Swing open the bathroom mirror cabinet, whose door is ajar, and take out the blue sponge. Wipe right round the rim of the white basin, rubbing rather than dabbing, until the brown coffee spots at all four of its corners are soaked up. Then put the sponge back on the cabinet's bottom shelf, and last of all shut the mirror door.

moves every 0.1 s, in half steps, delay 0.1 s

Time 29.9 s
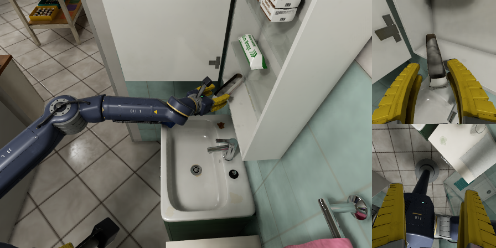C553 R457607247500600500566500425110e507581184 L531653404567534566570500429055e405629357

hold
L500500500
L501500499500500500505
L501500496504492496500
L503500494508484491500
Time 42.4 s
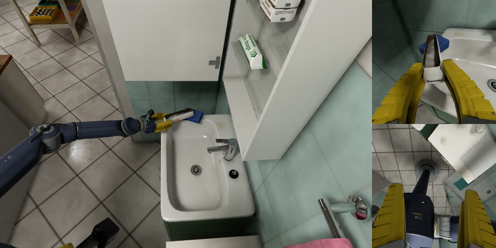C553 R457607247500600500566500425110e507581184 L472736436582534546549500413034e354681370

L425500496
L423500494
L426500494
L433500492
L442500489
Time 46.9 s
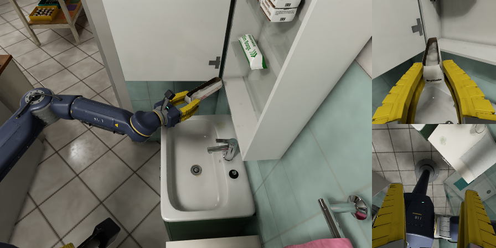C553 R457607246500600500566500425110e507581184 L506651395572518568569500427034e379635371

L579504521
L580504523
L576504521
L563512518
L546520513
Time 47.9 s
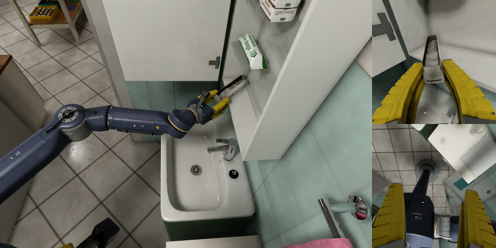C553 R457607246500600500566500425110e507581184 L534657402572517568569500427034e405641358

L500502500499500501520
hold
hold
hold
hold
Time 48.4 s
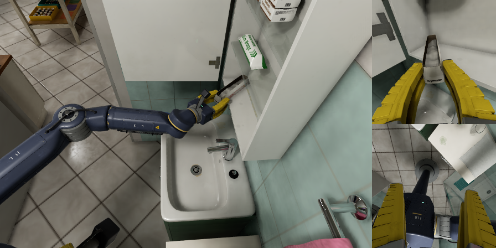C553 R457607246500600500566500425110e507581184 L534657402572517567569500427034e405640358

hold
hold
hold
hold
hold
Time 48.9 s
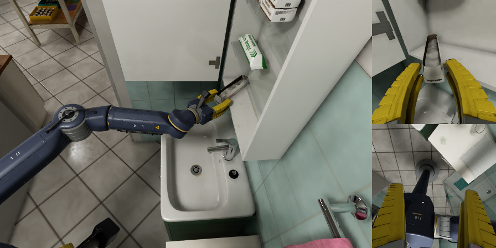C553 R457607246500600500566500425110e507581184 L534658402572518567569500427054e405641358

L500496500
L500482500
L503466500499498501500
L511472491492490509500e530464476
L523490481484480515512e558464453
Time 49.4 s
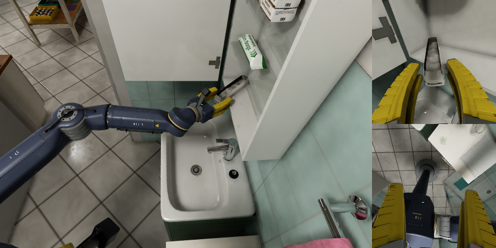C553 R457607247500600500566500425110e507581184 L534654403571518568569500428054e406638357

L536500470482474516500
L540504469485472513500
L543502469492476509500
L544502470497480503500
L543502472
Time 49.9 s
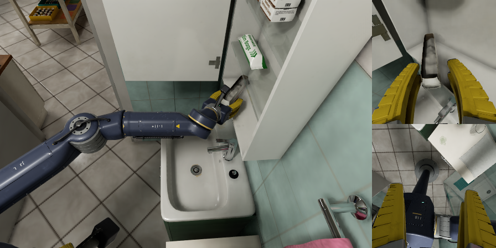C553 R457607246500600500566500425110e507581184 L543653396553534577582500443061e425633340

L543502474500498500500
L542502479500504500500
L539500476500506500500
L517496470
L495492465
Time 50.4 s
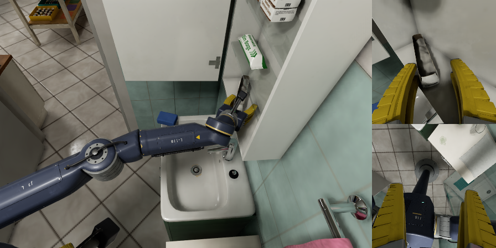C553 R457607246500600500566500425110e507581184 L554653390552535578583500445067e440636320

L477488463
L473486456e464476551
L479492467e473480535
L488498486
hold
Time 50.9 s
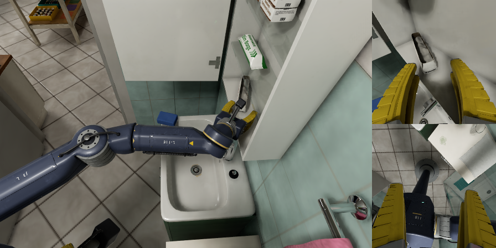C553 R457607246500600500566500425110e507581184 L550651380552534578583500444067e433632331

hold
hold
L466500490
L431498480
L409496478
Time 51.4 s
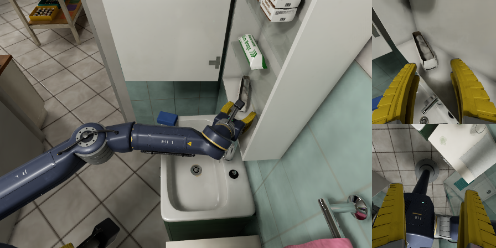C553 R457607246500600500566500425110e507581184 L547651378552535578583500444067e430631335

L401500474e421484576
L399512482499498501540
L400530508499494501540
L410552529497492503540
L424568544496490502540
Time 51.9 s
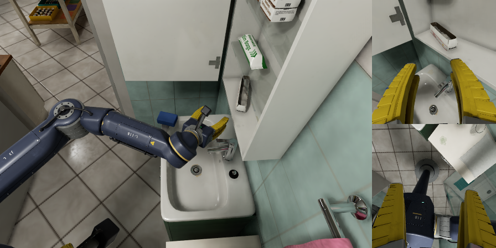C553 R457607246500600500566500425110e507581184 L521653374551534579584500445067e409630354

L431576553496490502540
L434578556497490503533
L434576556497490503500
L434574553496490502500e451530526
L434576556496490502500
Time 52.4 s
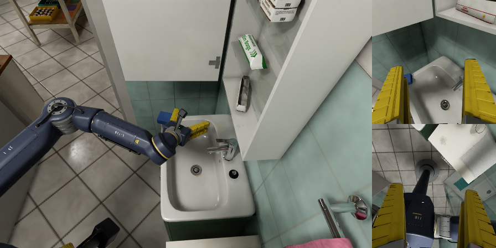C553 R457607246500600500566500425110e507581184 L502672388544537582588500452110e394640364

L434576556497490503500
L434576553497490503500
L434574553496490502500
L435574555496490502500
L435574555499490501500e458528513
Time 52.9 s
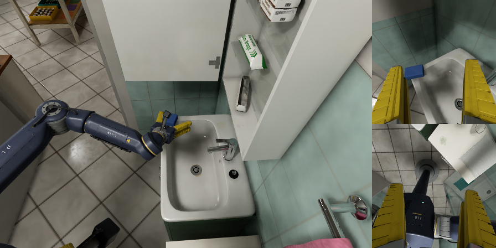C553 R457607246500600500566500425110e507581184 L484692402536541584592500461110e381649370

L435574555499490501500
L437574553496490502500
L444578554496492502500
L455580554499494501500
L472582551499496501500
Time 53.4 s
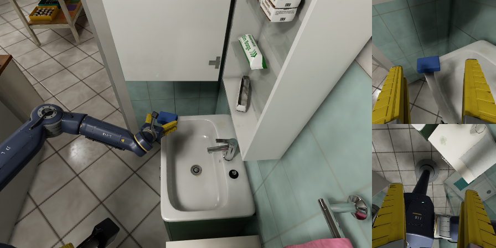C553 R457607246500600500566500425110e507581184 L468713417528543586595500469110e370658373

L489580547
L503578544500498500500e526534486
L511578541e538536483
L511562532e532532483
L505532515
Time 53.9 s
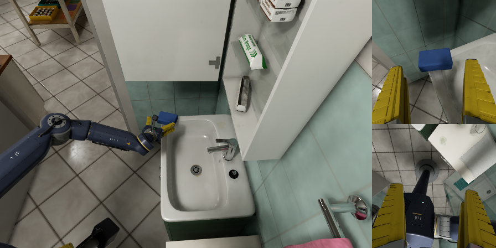C553 R457607246500600500566500425110e507581184 L465735430525544586596501472110e375668370

hold
hold
hold
hold
L508512518
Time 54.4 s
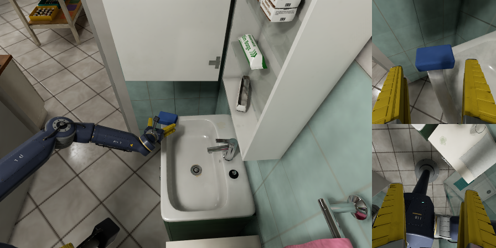C553 R457607246500600500566500425110e507581184 L465739432525544586596501472110e376670368

L514524535500498500500
L516526539500496500500
L513520536
L508514532
L508508529
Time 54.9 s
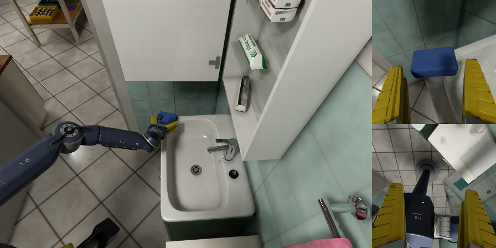C553 R457607246500600500566500425110e507581184 L468743440524544587596500473110e384674365

L509506528
L507506525
L505504515
hold
hold
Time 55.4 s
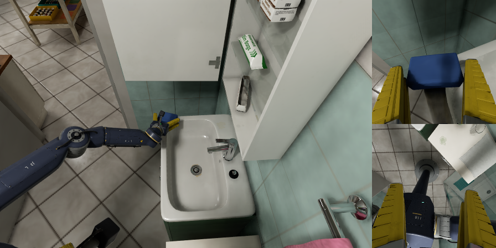C553 R457607246500600500566500425110e507581184 L470745447524544587596500473110e389677362

L499500499500500500460
L500500500500500500460
L500500500500500500460
L500500500
hold
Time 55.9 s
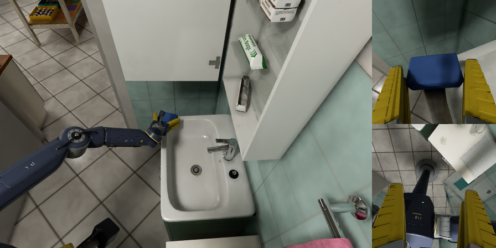C553 R457607246500600500566500425110e507581184 L470745447524544587596500473109e389677362

L499500501500500500490
L500500500500500500490
L500500500500500500490
L500500500500500500490
L500500500500500500490
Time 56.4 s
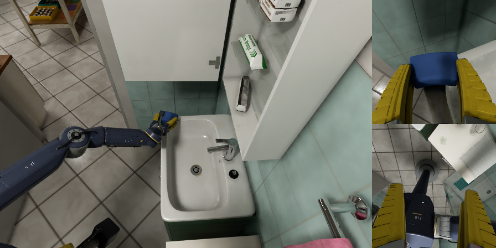C553 R457607246500600500566500425110e507581184 L470745447524544587596500473085e389677362

L500500500500500500490
L500500500500500500490
L500500500500500500490
hold
L500500500500500500490
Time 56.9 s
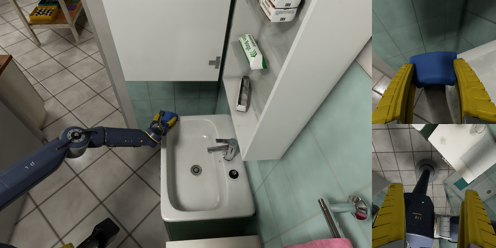C553 R457607246500600500566500425110e507581184 L470745447524544587596500473075e389677362

L500500500500500500490
hold
hold
hold
hold
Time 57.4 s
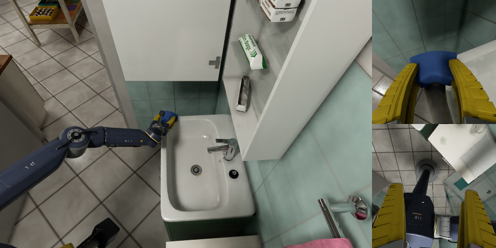C553 R457607246500600500566500425110e507581184 L470745447524544587596500473060e389677362

L490470499
L484438493500502500500
L495420476499510499500e445436539
L515424451497520500500e450436533
L533428435499526501500e457442526
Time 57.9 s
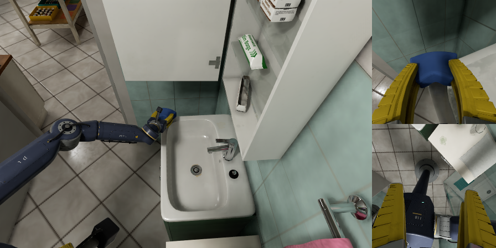C553 R457607246500600500566500425110e507581184 L468735444527544586595500470060e381669367

L543432425500530500500e465450520
L548436419500534500500
L548436419499534501497
L548436419499534501500
L548434419499534501500
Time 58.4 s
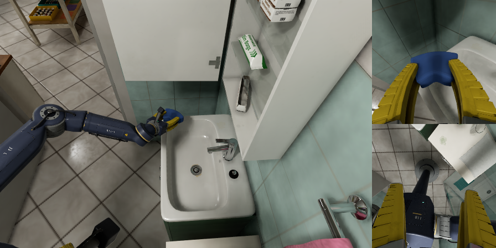C553 R457607246500600500566500425110e507581184 L479716425548545575584501446060e372655372

L547436418497534500500
L547436418499534499500
L547436418500534500500e500450500
L548434419499534501500
L548434419499534501500
